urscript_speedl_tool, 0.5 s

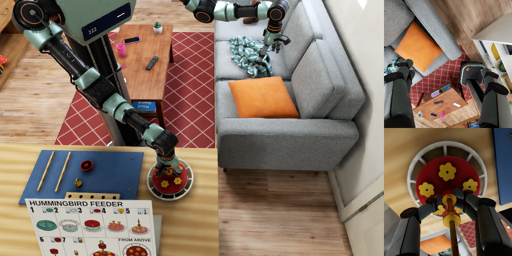R -122 1029 533, -3 100 3, -92 -4 38, 18, tips 0 -17 145, 12 17 146, -12 18 146. L 329 835 1023, 0 100 0, -67 0 -74, 126, tips 0 75 145, 12 -74 147, -12 -74 147. Base. Camera 1111, -2 80 60, 100 3 0

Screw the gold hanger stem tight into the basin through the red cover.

speedl(in_tool([0.000, 0.001, 0.002, -0.01, -0.01, 0.08]), a=5) # right
rq_move(209) # right
set_thumb([0.000, -0.032, 0.010]) # right
set_index([0.000, 0.025, 0.007]) # right
set_middle([0.000, 0.028, 0.007]) # right
speedl(in_tool([0.000, 0.000, 0.000, 0.00, 0.00, 0.00]), a=5) # left
rq_move(0) # left
set_thumb([0.000, 0.000, 0.000]) # left
set_index([0.000, 0.000, 0.000]) # left
set_middle([0.000, 0.000, 0.000]) # left
set_base([0.000, 0.000, 0.000])
